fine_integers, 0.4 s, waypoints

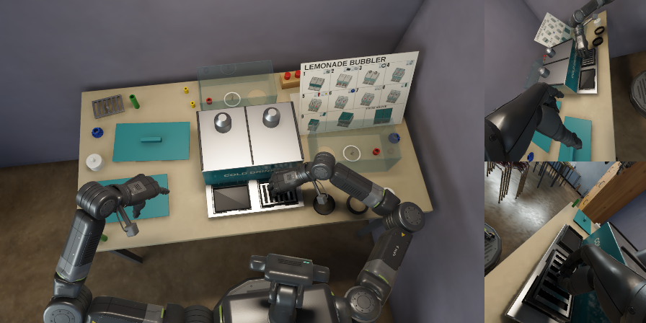R 500 -82 57, 1 12 -99, -4 99 12, 4, tips 15 38 124, 21 57 125, 4 57 125, -13 52 121, -27 54 109. L 441 318 301, -4 5 -100, -57 82 7, 65, tips 15 8 124, 15 -101 125, 6 -43 74, -10 -40 66, -22 -39 59. Base. Camera 133 101 1343, 36 -5 -93, -12 -99 1
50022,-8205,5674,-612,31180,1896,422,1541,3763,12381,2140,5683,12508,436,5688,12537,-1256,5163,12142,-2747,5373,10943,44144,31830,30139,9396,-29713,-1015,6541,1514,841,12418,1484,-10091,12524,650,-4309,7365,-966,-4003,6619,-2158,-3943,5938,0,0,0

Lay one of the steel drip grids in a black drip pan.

50024,-8207,5777,-612,31172,1907,1062,1537,3504,12382,2165,5955,12512,437,6099,12534,-1256,5479,12141,-2747,5690,10943,44118,31831,30170,9396,-29721,-1037,6556,1505,835,12445,1476,-10115,12551,652,-4358,7300,-971,-4027,6554,-2127,-3903,5912,4,0,-3
